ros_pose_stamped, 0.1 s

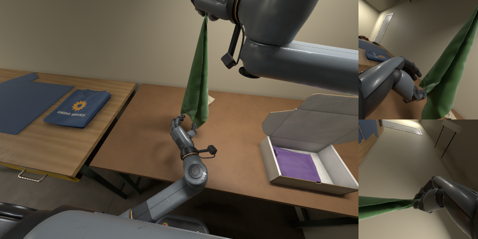R 580 6 555, 93 1 -36, 17 86 47, 0, tips 15 41 124, 24 52 125, 6 50 126, -13 47 121. L 487 30 200, 94 -20 -27, -28 -90 -32, 37, tips 17 -20 123, 26 -74 125, 6 -74 124, -15 -74 121. Base. Head 9 49. Camera 127 12 625, 65 10 -75, 15 -99 0
right_pose: {position: {x: 0.5797, y: 0.0061, z: 0.5553}, orientation: {x: 0.212, y: 0.798, z: 0.152, w: 0.544}}
right_gripper: {position: 0.0000}
right_thumb: {thumb_x: 0.0153, thumb_y: 0.0412, thumb_z: 0.1241}
right_index: {index_x: 0.0239, index_y: 0.0523, index_z: 0.1255}
right_middle: {middle_x: 0.0056, middle_y: 0.0497, middle_z: 0.1258}
right_ring: {ring_x: -0.0126, ring_y: 0.0474, ring_z: 0.1207}
left_pose: {position: {x: 0.4865, y: 0.0296, z: 0.2001}, orientation: {x: -0.767, y: 0.216, z: -0.603, w: 0.040}}
left_gripper: {position: 0.0375}
left_thumb: {thumb_x: 0.0169, thumb_y: -0.0197, thumb_z: 0.1234}
left_index: {index_x: 0.0260, index_y: -0.0736, index_z: 0.1246}
left_middle: {middle_x: 0.0056, middle_y: -0.0736, middle_z: 0.1244}
left_ring: {ring_x: -0.0150, ring_y: -0.0744, ring_z: 0.1208}
base: {forward: 0.0000, left: 0.0000, turn_left: 0.000}
head: {pan: 0.151, tilt: 0.852}

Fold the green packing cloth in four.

right_pose: {position: {x: 0.5799, y: 0.0063, z: 0.5553}, orientation: {x: 0.212, y: 0.798, z: 0.152, w: 0.544}}
right_thumb: {thumb_x: 0.0197, thumb_y: 0.0629, thumb_z: 0.1159}
right_index: {index_x: 0.0229, index_y: 0.0394, index_z: 0.1205}
right_middle: {middle_x: 0.0056, middle_y: 0.0416, middle_z: 0.1212}
right_ring: {ring_x: -0.0124, ring_y: 0.0474, ring_z: 0.1207}
left_pose: {position: {x: 0.4908, y: 0.0291, z: 0.1989}, orientation: {x: -0.767, y: 0.216, z: -0.603, w: 0.040}}
left_gripper: {position: 0.0381}
left_thumb: {thumb_x: 0.0169, thumb_y: -0.0190, thumb_z: 0.1237}
left_index: {index_x: 0.0260, index_y: -0.0736, index_z: 0.1247}
left_middle: {middle_x: 0.0056, middle_y: -0.0737, middle_z: 0.1240}
left_ring: {ring_x: -0.0154, ring_y: -0.0747, ring_z: 0.1208}
